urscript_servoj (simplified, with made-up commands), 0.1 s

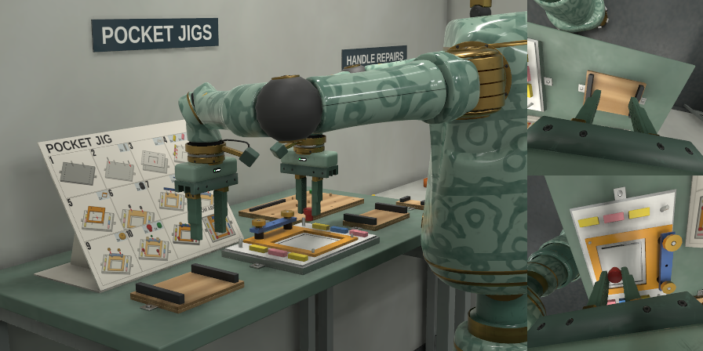R joints 87 21 -94 109 112 -105 -131, 390 -43 98, 1 -1 -100, 96 -29 1, 23. L joints 91 50 -92 99 118 -103 61, 487 264 126, 0 0 -100, 35 94 0, 50. Torso joints 361. Base. Camera -39 1518 479, 31 -93 -19, -95 -32 -2
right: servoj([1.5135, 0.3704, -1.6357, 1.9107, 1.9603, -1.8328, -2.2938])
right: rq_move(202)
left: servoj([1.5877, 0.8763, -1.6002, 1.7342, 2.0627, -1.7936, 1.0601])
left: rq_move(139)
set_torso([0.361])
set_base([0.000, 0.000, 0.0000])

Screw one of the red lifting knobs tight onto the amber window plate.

right: servoj([1.4714, 0.2423, -1.6228, 1.8604, 1.9388, -1.8549, -2.4680])
right: rq_move(255)
